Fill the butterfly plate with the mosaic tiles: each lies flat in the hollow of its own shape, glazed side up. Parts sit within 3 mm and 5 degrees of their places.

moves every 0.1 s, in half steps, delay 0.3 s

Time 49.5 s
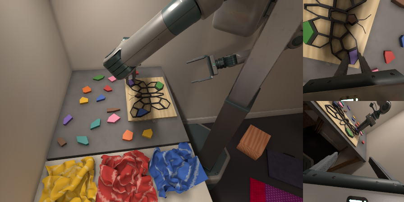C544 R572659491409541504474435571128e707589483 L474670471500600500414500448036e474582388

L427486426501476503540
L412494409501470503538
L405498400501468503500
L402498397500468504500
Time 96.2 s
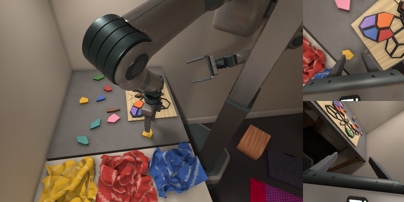C544 R573658490409541504474434571128e707589483 L506665378500600500535500594064e484536324

L503506497
hold
L502500501
hold
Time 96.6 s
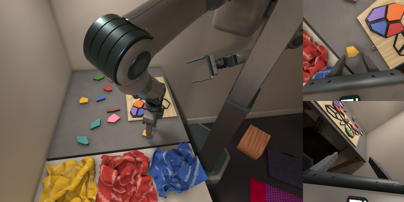C544 R572658490409541504474434571128e707589483 L507669373500600500534500594064e486536323

hold
hold
hold
L499498502
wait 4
L500510504500498500500
L502520505
L502524505
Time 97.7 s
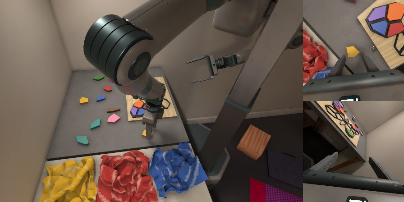C544 R572659490409541504474434571128e707589483 L507669373500600500534500594064e486536323

L502520505
hold
hold
hold
